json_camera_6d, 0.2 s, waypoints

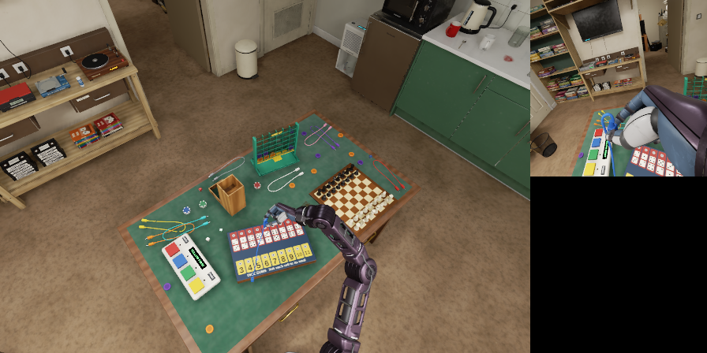R 7 156 1033, -76 60 27, -39 -74 54, 2, tips 13 29 105, 13 49 106, 6 37 54, -8 35 48, -18 35 44. Base. Camera 1472, 0 -59 -81
{"arm": {"position": [0.007, 0.156, 1.033], "rotation": [-0.525, -0.300, -0.796, -0.392, -0.745, 0.540], "gripper": 0.002, "thumb": [0.013, 0.029, 0.105], "index": [0.013, 0.049, 0.106], "middle": [0.006, 0.037, 0.054], "ring": [-0.008, 0.035, 0.048], "little": [-0.018, 0.035, 0.044]}, "base": [0.000, 0.000, 0.000]}

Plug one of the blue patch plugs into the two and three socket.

{"arm": {"position": [0.007, 0.156, 1.033], "rotation": [-0.525, -0.298, -0.797, -0.393, -0.746, 0.537], "gripper": 0.000, "thumb": [0.014, 0.038, 0.103], "index": [0.014, 0.041, 0.103], "middle": [0.006, 0.037, 0.054], "ring": [-0.008, 0.035, 0.048], "little": [-0.018, 0.035, 0.044]}, "base": [0.013, -0.014, -0.079]}
